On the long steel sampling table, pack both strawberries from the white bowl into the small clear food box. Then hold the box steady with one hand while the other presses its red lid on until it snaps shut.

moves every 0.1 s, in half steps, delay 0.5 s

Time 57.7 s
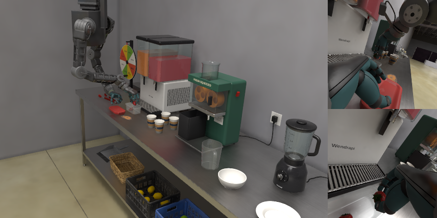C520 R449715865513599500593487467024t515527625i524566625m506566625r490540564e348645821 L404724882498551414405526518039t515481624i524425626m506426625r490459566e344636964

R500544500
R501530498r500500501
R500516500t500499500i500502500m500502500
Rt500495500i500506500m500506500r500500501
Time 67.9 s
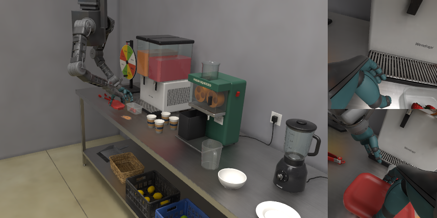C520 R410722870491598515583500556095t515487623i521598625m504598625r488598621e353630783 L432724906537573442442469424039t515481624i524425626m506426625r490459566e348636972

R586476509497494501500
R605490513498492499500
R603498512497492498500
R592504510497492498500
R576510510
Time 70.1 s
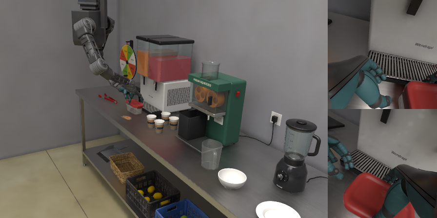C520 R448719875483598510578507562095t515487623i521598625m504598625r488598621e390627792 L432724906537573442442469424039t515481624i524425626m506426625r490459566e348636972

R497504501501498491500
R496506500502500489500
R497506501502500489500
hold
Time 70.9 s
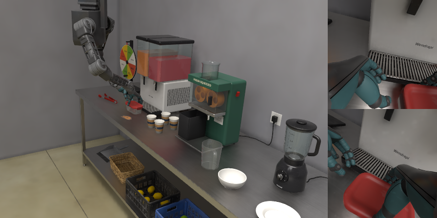C520 R447723875488599511578503562095t515487623i521598625m504598625r488598621e387629793 L432724906537573442442469424039t515481624i524425626m506426625r490459566e348636972

hold
Rt500511503i500495501m500495500r500498500 Lt500502500i500498500m500497500
Rt500505501i500498500m500498500r500499500 Lt500509500i500491500m500491500
Rt500499500i500501500m500501500r500501500
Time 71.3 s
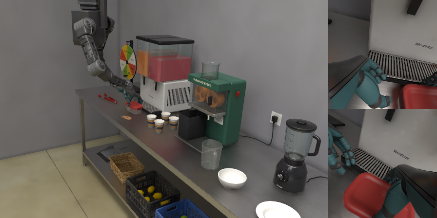C520 R447723875490599511578501562095t515487623i521598625m504598625r488598621e385630793 L432724906537573442442469424039t515481624i524425626m506426625r490459566e348636972

Rt500498498i500503500m500503500r500503500
Rt500494497i500505500m500505500r500505500
Rt500492495i500512497m500512498r500512498
Rt500496498i500509497m500510498
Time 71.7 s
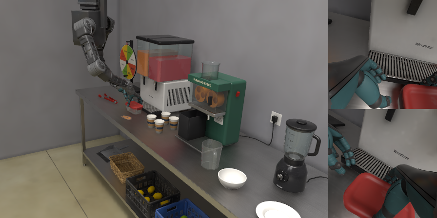C520 R447723875490599511578501562096t515487623i521598625m504598625r488598621e385630793 L432724906537573442442469424042t515481624i524424626m506424625r490459566e348636972

Rt500502501
hold
hold
Lt500502500i500499500m500498500
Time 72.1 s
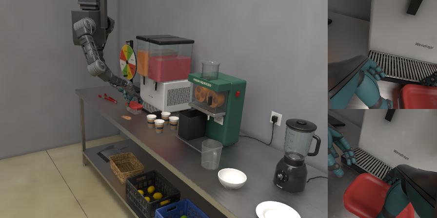C520 R447723875490599511578501562096t515483621i521603624m504602625r488602621e385630793 L432724906537573442442469424057t515489624i524417626m506417625r490459566e348636972

R500488500 L498502496500502496500t500514500i500487500m500486500
R500472500 L494506491500506488500t500523498i500480499m500477500
R501464498 L491508485500510481500t500519498m500477500
R501468498t500502501i500498501m500498501r500498501 L492514483501514475500m500476499
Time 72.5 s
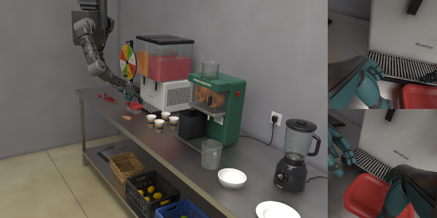C520 R447723875490599511578501562096t515483620i521610622m504611623r488611619e385630793 L432724906537573442442469424057t515489624i524417626m506417625r490459566e348636972

R500476500t500511504i500488504m500488502r500488502 L496516481501516472500i500496499m499477498
R502482501499502497500m500488502 L497518482501516472500t500501500m499477497
R503486499t500509502i500491502m500490501r500490501 L499518483501516472500m499480497
R501488498499502497500t500506500i500488500m500487500r500487500 L501516484500516474500m499482496
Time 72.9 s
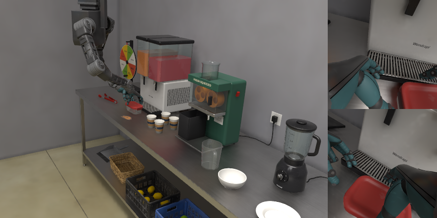C520 R447720875490599511578501562096t515484621i521610622m504611623r488611619e385629792 L431725905539571442439473426086t515506624i524400626m507409625r490459566e348636972

R503488499t500503500i500488500m500488500r500487500 L506512487498514477500m499485496
R501488503498502499500t500509500i500488500m500488500r500487500 L505508492499510483500
R502490501t500513500i500488500m500488500r500487500 L508504495499506490500m500492497
R502496501498500499500t500512500i500488500m500488500r500488500 Lm500494498
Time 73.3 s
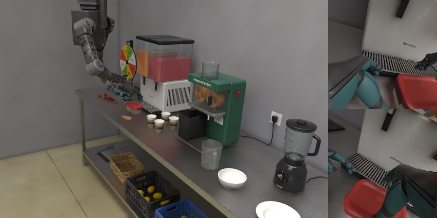C520 R446715875491599511579500561092t515493624i521600625m504600625r488600621e384628789 L428727900547564439428488432095t515512623i524395624m507396626r490459566e349637970

Rt500512500i500495500m500495500r500495500 Lm501496499
R502500501t500511500i500495500m500495500r500497500 Lm501498499
Rt500503500i500498500m500499500 Lm501499499
Ri500499500r500499500 Lm501499499
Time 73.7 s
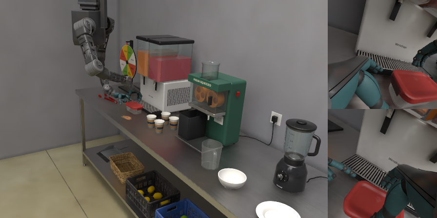C520 R446712875492599510580500560069t515501624i521585625m504585625r488585621e382628788 L427729897551557436422500438095t515512623i524394624m505386624r490459566e355639969

Rt500501500i500499500m500499500r500499500 Lm501499500
Rt500507500i500497500m500498500 L504500500500502500500m501500500
Rt500510499i500495499
Rt500502500i500499500 Lm500501500
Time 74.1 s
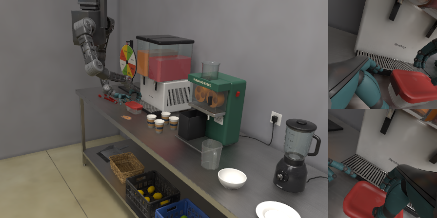C520 R446712875493599509580500561045t515516624i521576625m504576625r488576621e382628788 L427729897551556435422500438095t515512623i524394624m506388624r490459566e356640969

Ri500502500
Rm500501500 Lm500501500
Lm500501501
Lm499501501
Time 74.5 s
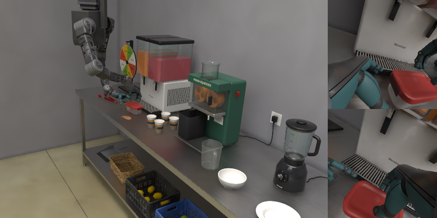C520 R447712875493599509580500561040t515519624i521573625m504574625r488575621e382628788 L428729897551556435421500438095t515512623i524394624m507390625r490459566e356640969

Lm499501501
Lm500501500
Lm500501500
hold
hold
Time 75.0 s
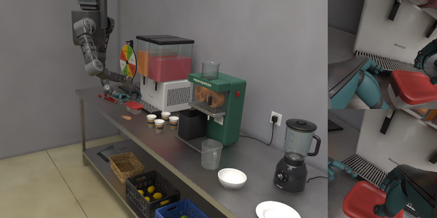C520 R447712875493599509580500561040t515519624i521574625m504575625r488575621e382628788 L428729897551556435421500439095t515512623i524394624m507392625r490459566e356640969

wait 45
R500506500 L513512482500494500500
R500514500 L526524462500486500500
R501516498 L536526454500486500500
R502514501 L534522460500490500500
R501510503 L528514470500494500500m500498499
L525506475
L517502487m500496499
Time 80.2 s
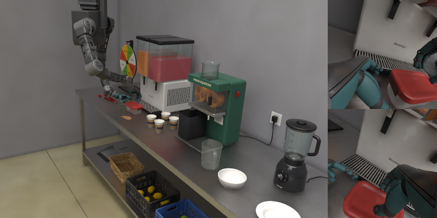C520 R447713875493599510580500561040t515519624i521574625m504575625r488575621e382628789 L428730896552556435422500438095t515512623i524394624m507395626r490459566e357640967

Lm500495499
L508500503500500500500
Lt500489501i500508501m501503499
Lt500483501i500516501m501510499
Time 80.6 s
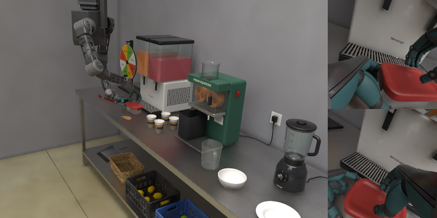C520 R447716875492599509580500561040t515519624i521574625m504575625r488575621e382629790 L435734886557556440427500431095t515512623i524394624m506396626r490459566e363644953

Lt500484501m501511500
Lt500487500i500512500m500512500
L497500501t500500501i499500500m500512500
Lt500501500m500512500
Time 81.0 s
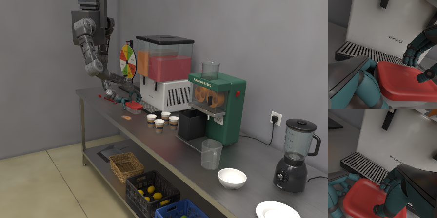C520 R447716875492599509580500561040t515519624i521574625m504575625r488575621e382629790 L436734885557556440428500431095t515512623i524394624m506397626r490459566e364644951

Lt500493500i500503500m500498500r500500499
Lt500489500i500505500r500500497
hold
Li500506501m500501500r500500497
